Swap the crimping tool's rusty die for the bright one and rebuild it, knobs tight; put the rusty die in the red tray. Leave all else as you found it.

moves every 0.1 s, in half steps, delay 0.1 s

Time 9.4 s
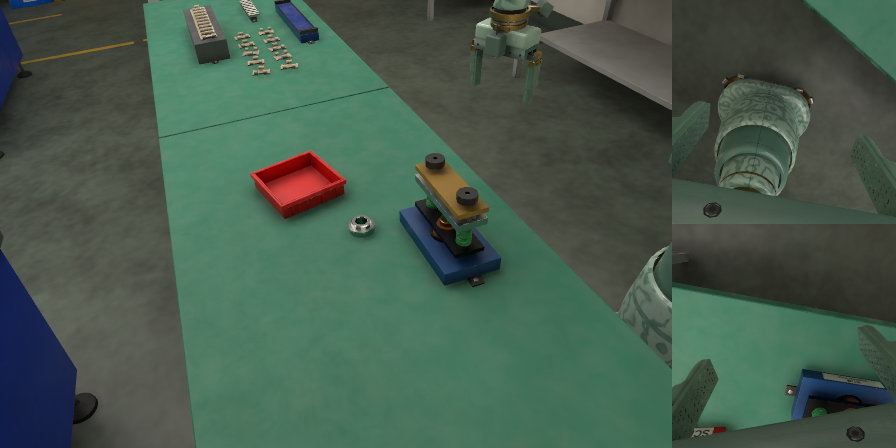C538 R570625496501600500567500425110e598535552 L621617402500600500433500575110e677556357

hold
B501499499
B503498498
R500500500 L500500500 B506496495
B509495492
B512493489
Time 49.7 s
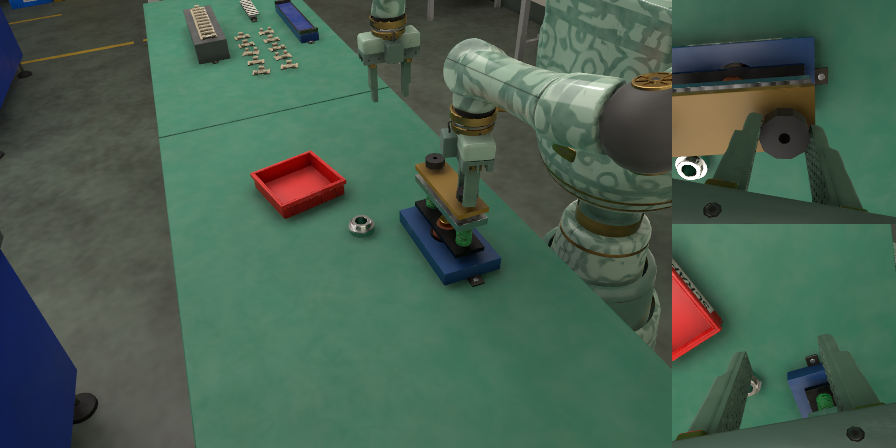C538 R515625500500600500598500522052e531569571 L540637428499600500521500402035e568572362

L506494499500380498500
L506494501500382498500
L506496501498382498500
L504496501498380498500
L504496501500380498500
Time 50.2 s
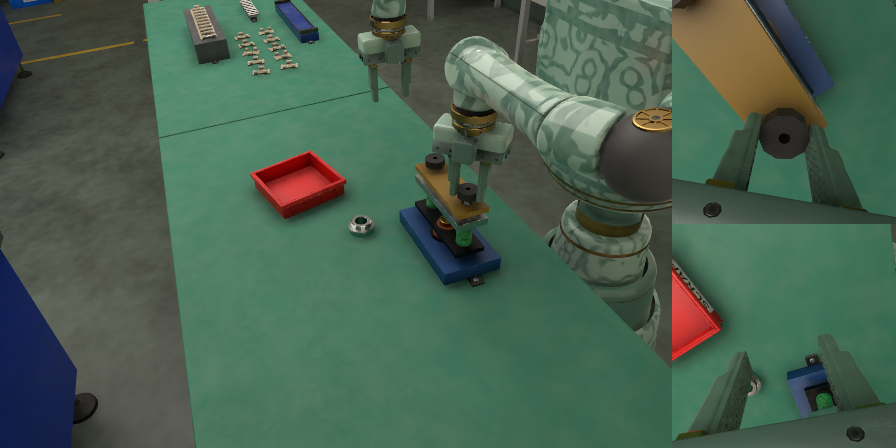C538 R515625500500600500598500522052e531569571 L540636428500600500596500471035e570581362

L504496501500390500500
L504498501500428500500
hold
hold
hold
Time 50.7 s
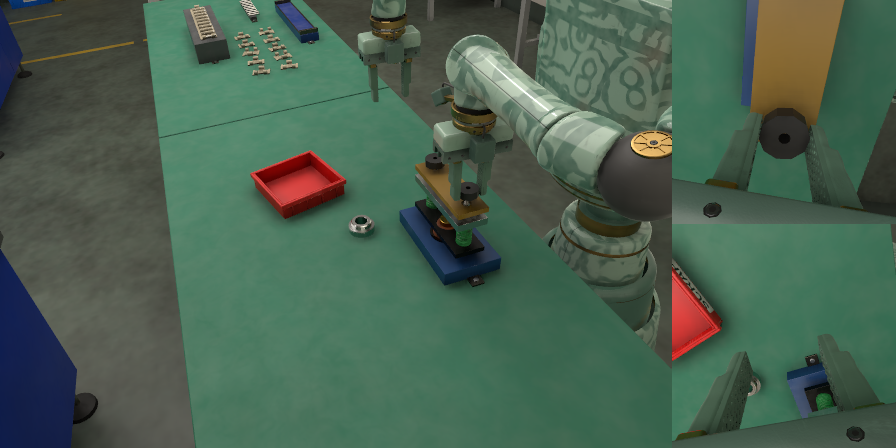C538 R515625500500600500598500522052e531569571 L540636428500600500598500522035e571585363

L502484500500506500500
L502468500500514500500
L505458495500520500500
L507460485500524500500
L511474465500528498500
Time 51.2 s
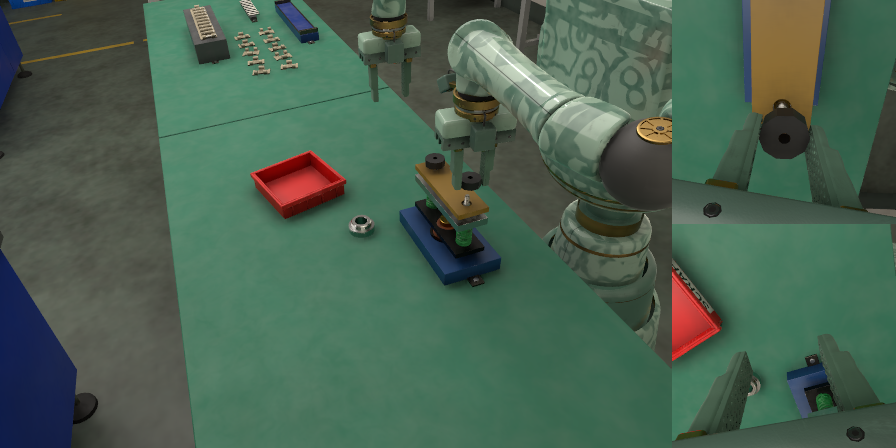C538 R516625501500600500598500522052e531569571 L541629427500600500600500509035e570580361

L517492446500530498500
L522502429500534500500
L525506424500536500500
L528508422500536500500
L525510425500536500500
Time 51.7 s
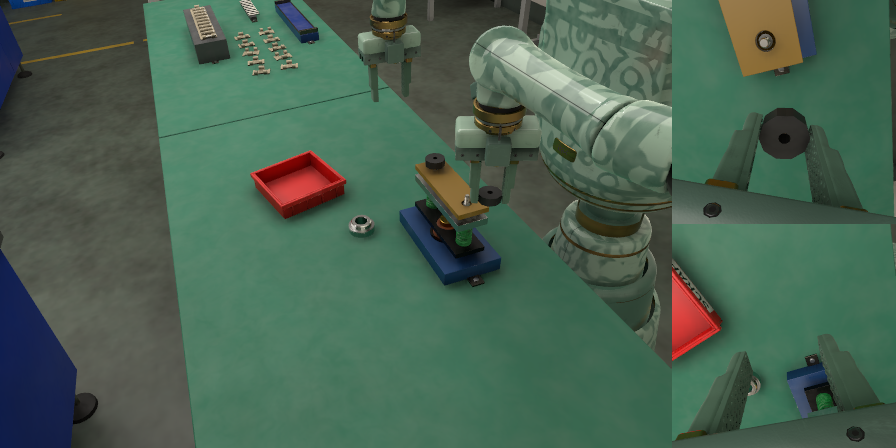C538 R516625500500600500598500522052e531569571 L546629412500600500598500481035e580576350

L521516435500538500500
R502500498 L517526444498538500500
R508500481 L514540458498536500500
R514502460500498500500 L510554469500536500500
R524506431500496500500 L508568481500538500500
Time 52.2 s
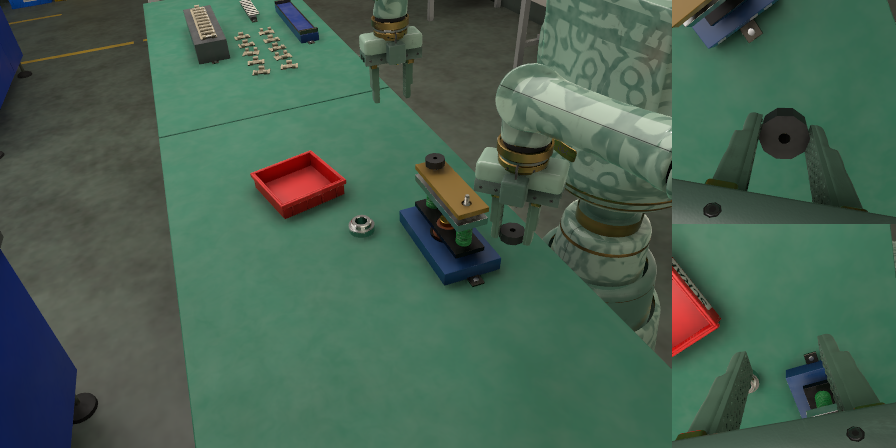C538 R517625497500600500597500522052e528569568 L551637396500600500585499447035e595576340

R532508411500494500500 L504576491500536500500
R536508401500494500500 L500582498500532500500
R537506397500494500500 L500588500502528500500
R537506397498494500500 L502592500502516502500
R536506403498494500500 L502588500
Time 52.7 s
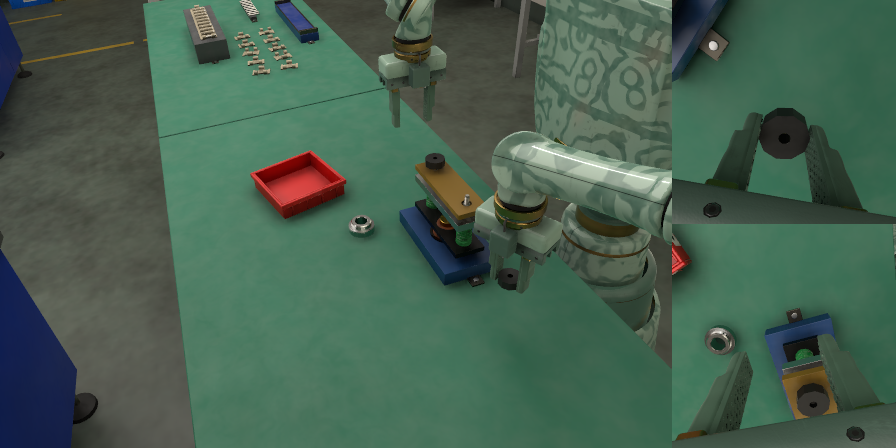C538 R525627472500600501596500527052e516573543 L551660395501600500568499427035e596586341

R533506419 L502570502500500502500
R525504438500496500500 L502548502
R514502462 L500530502
R508502479 L502520500
L500510500
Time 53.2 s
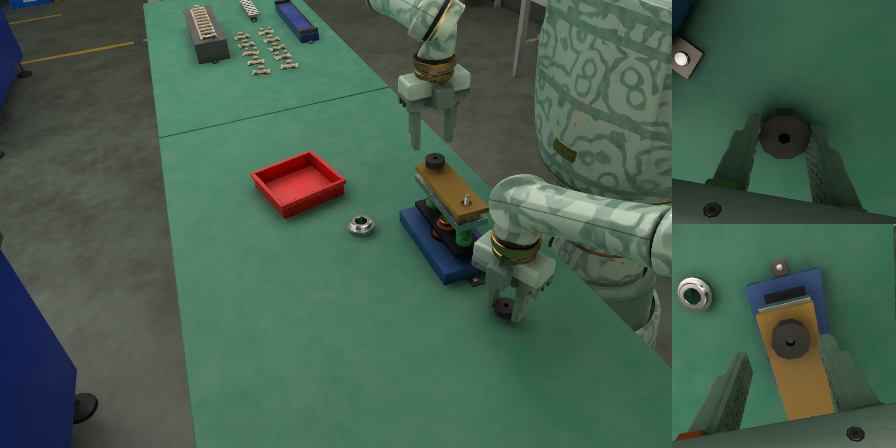C538 R531628458500600501595500530052e514575528 L551672395500600500568500427035e596593344

hold
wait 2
L502500500
L500502500
L500506500
L500500500
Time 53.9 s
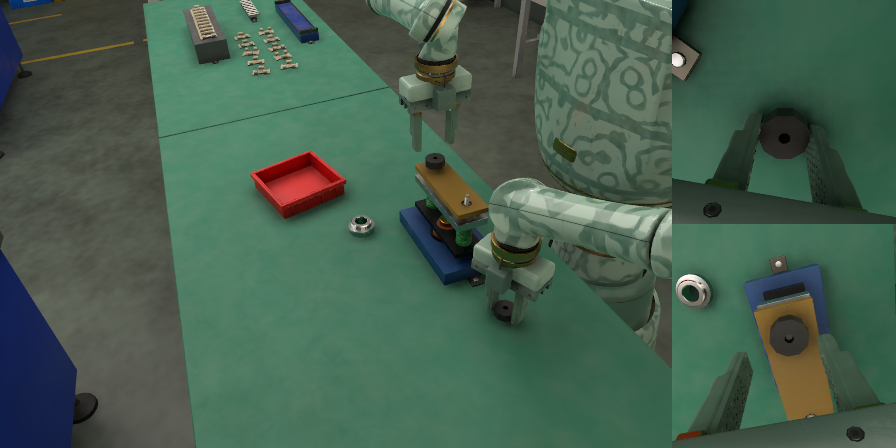C538 R531628457500600501595500530052e514575527 L551673395500600500568500427035e596593344

hold
hold
hold
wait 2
R502502500500494500500
R502506500500486500500
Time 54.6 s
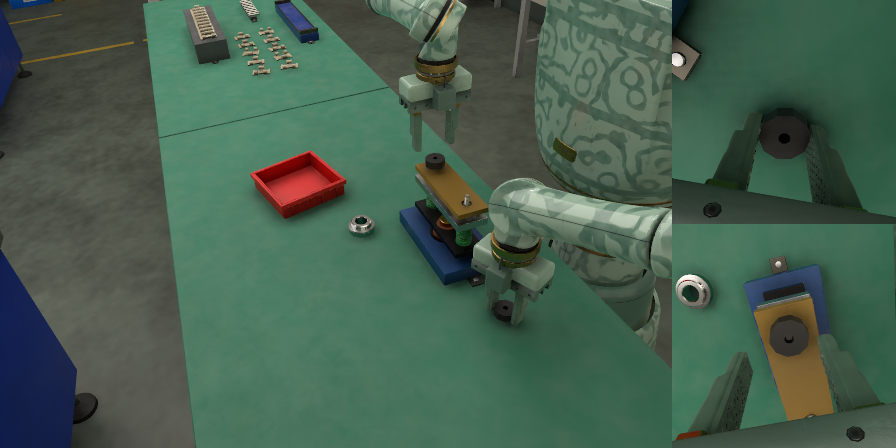C538 R531629457500600501595500530052e514575527 L551673395500600500568500427035e596593344

R504510501500476500500
R504514503500470500500
R504516503500466500500
R504514503498468500500
R504516503498476500500
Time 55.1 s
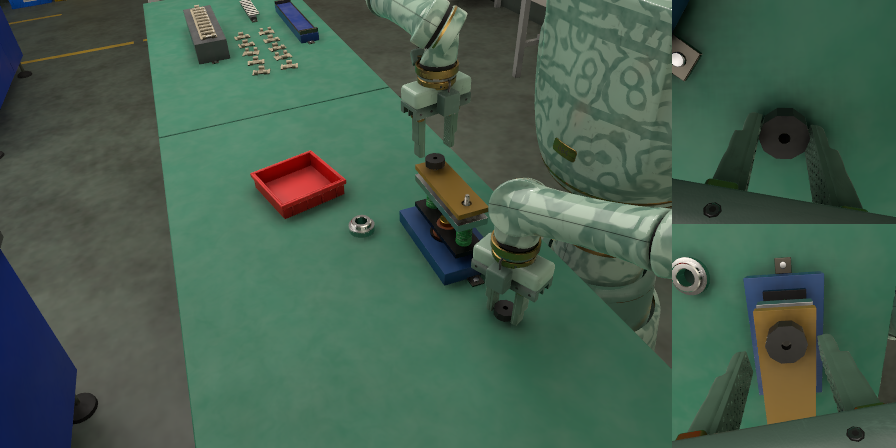C538 R532632458500600501587500550052e514575528 L551673395500600500568500427035e596593344

R504520501500484500500
R502526500
R500530500
R500522500
R500510500500500500460
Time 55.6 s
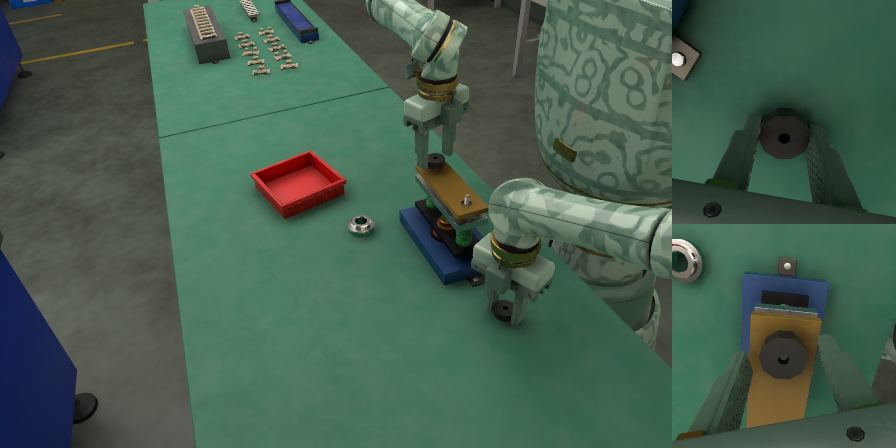C538 R532638458500600500580499560052e514578528 L551673395500600500568500427035e596593344

R502504500500502502460
R502502500500502502460
R502500500500502500490
R502500500498502500490
R502500500498502500490
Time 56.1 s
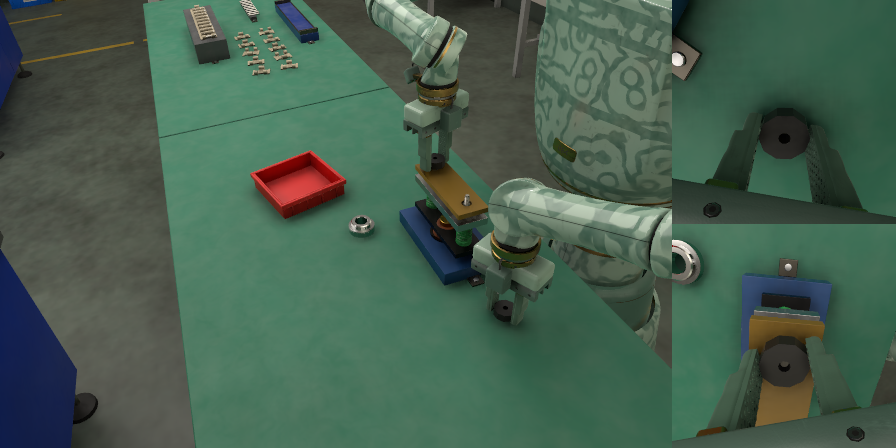C538 R532639458500600500580500560035e514579528 L551673395500600500568500427035e596593344

hold
R502500500500500500500
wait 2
R502500500500466500500 L502498500500500500538
R502500500500428500500 L502494500
R502500500500402500500
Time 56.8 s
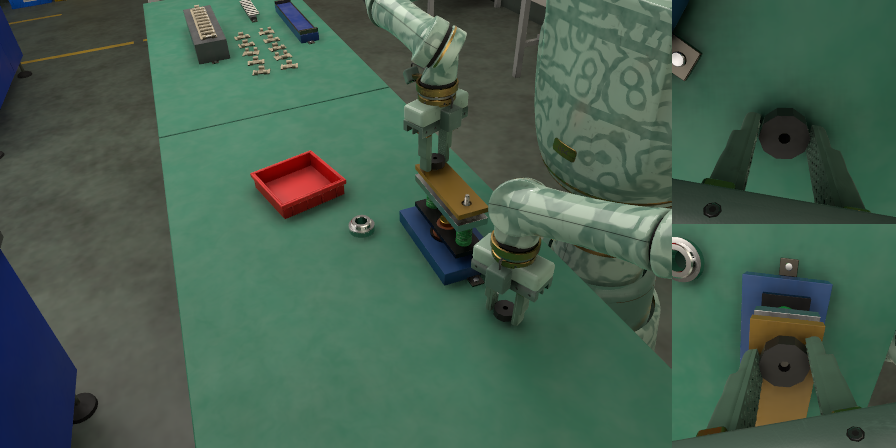C538 R532639458500600500570500571035e514577528 L551673395500600500568500427067e596593344

R502500500500388500500 L500490500
R502500500500382500500 L500476500
R502500502500384502500 L500454500
R502500502500384502500 L502428498
R502500502500384502500 L503410495500502500500
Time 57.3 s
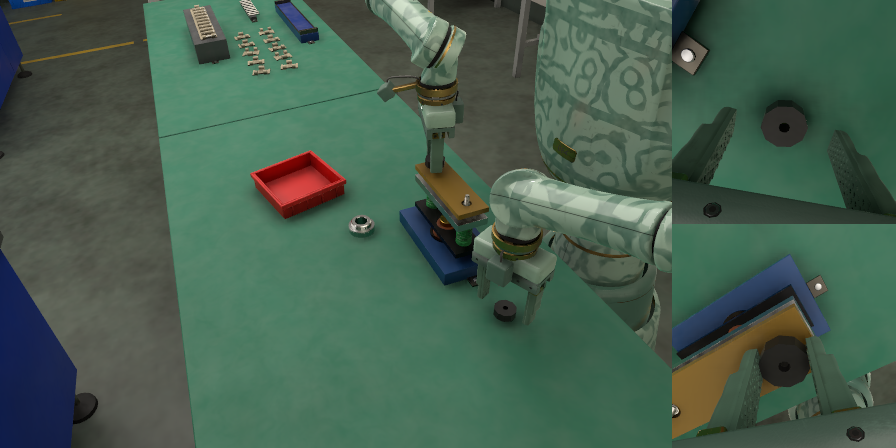C538 R532639457500600500488500599035e513570526 L551668395500600500568500427073e596591343

R502500502500382500500 L506410491500510500500
R502500502500382500500 L509424487500520500500
R502500502500384502500 L509438485500530498500
R501500504500384502500 L507446485500534498500
R501500504500384500500 L509452484500536500500
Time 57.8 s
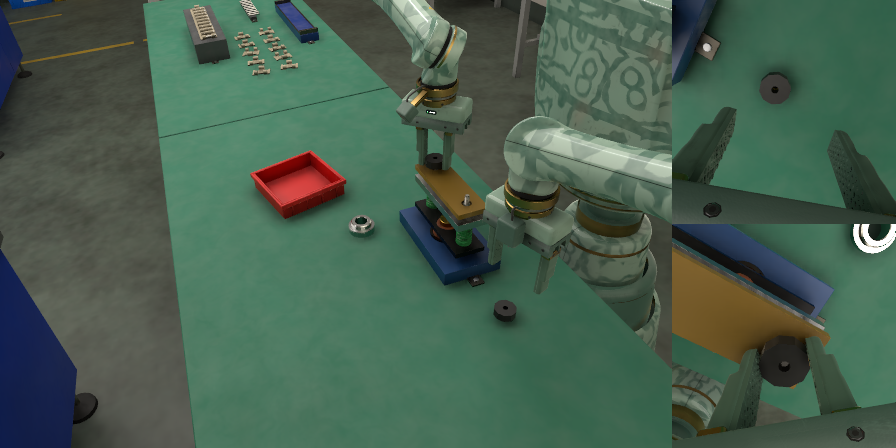C538 R532639457500600500408500539035e513562524 L553647392500600500558500419073e599579338

R501500504500384502500 L510454480500538500500
R499500504500384502500 L512452480500538500500
R499498504500384502500 L512452480500536500500
R499498504502384502500 L512454480500536500500
R499498504500386502500 L510456480500536500500
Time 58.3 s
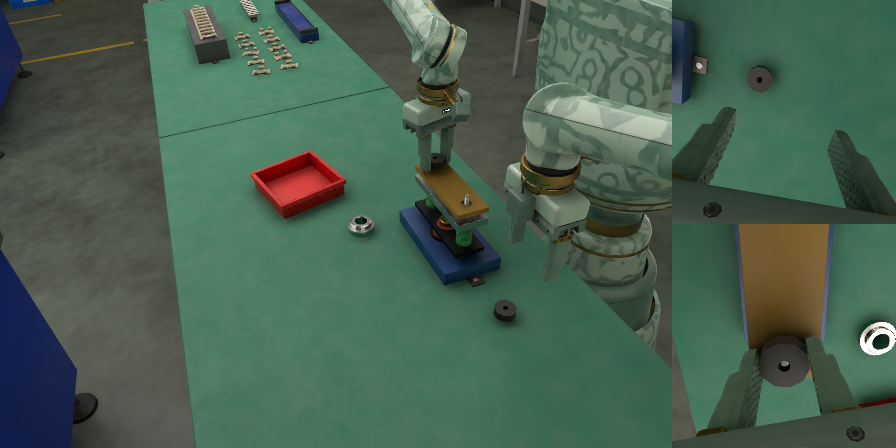C538 R533639457501600500427500432035e514554521 L556634387500600500525500403073e606569334

R497498504500384502500 L509462484500530500500
R498498502499382504500 L507470487498522500500
R498498502499384504500 L504482493498514498500
R498498502500384502500 L501490496500514498500
R498498502500384502500 L500496498500546500500
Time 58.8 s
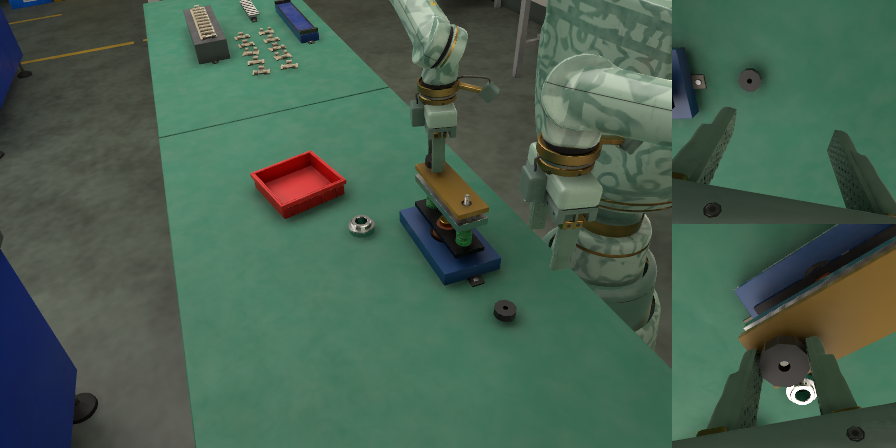C538 R533639458501600500522500402035e515548519 L557626383500600500503500400073e610565333

R498498500498386502500 L500498500500584500500
R498498500498396502500e507476487 L500500502500608500500e498478500
R498498500498412502500 L500500502502614500500
R498498500498446502500 L502498500502612500500
L500498500500604500500
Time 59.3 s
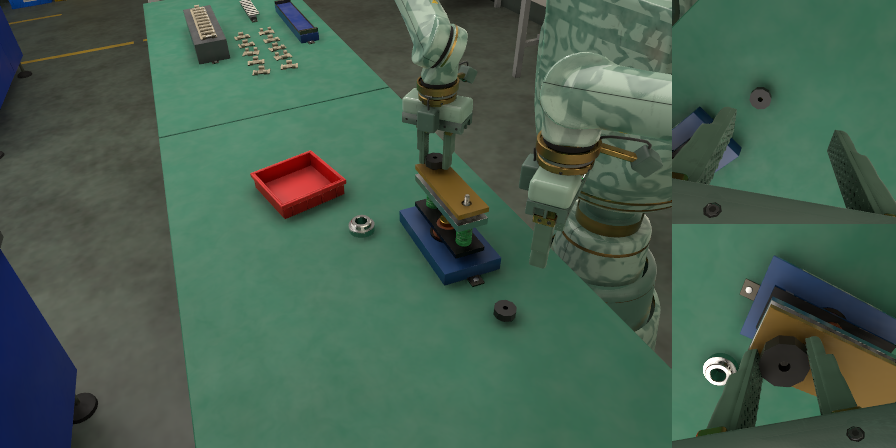C538 R532639458500600501588500452035e517544516 L557626383500600500437500422073e609561333

L500500500500576500500
L500500500500544500500
L502500500500518500500
hold
hold
